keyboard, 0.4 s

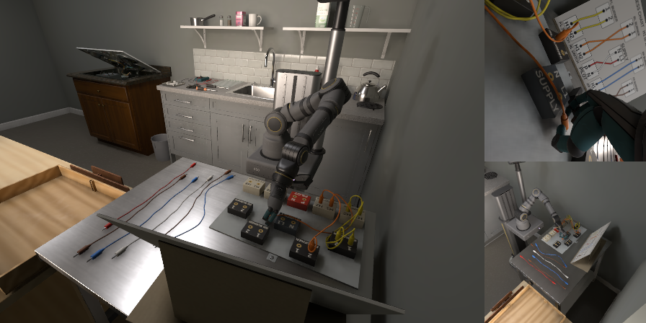R 85 511 556, -28 95 10, -34 0 -94, 8, tips 14 24 90, 16 54 92, 6 36 59. Base. Camera 621, 1 49 87, 100 -1 0

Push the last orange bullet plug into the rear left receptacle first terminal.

> r1 x7 thumb 0 5 1 index -1 -5 0 middle 0 0 1
